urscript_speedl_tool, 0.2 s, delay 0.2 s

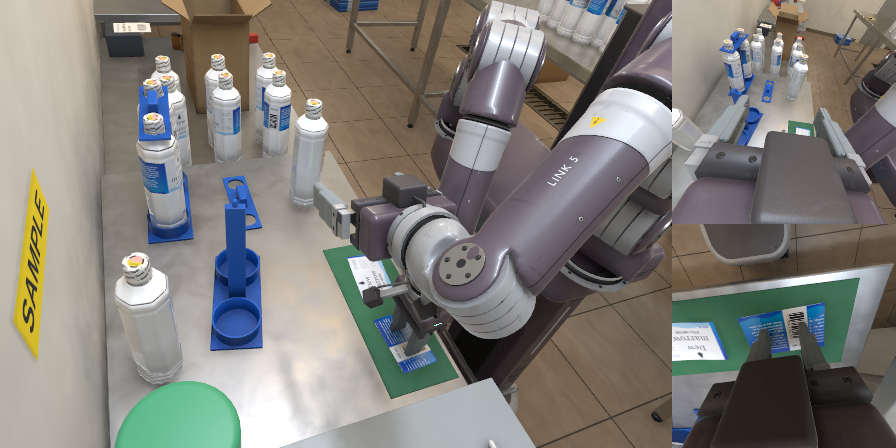R 214 677 445, 1 100 1, 41 0 -91, 41. L 78 344 423, -33 34 88, 94 0 35, 94. Base. Camera 693, 9 69 72, 99 -13 0

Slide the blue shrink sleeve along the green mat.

speedl(in_tool([0.003, -0.003, 0.007, 0.00, 0.00, 0.00]), a=5) # right
rq_move(136) # right
speedl(in_tool([0.000, 0.000, 0.000, 0.00, 0.00, 0.00]), a=5) # left
rq_move(0) # left
set_base([0.000, 0.000, 0.00])
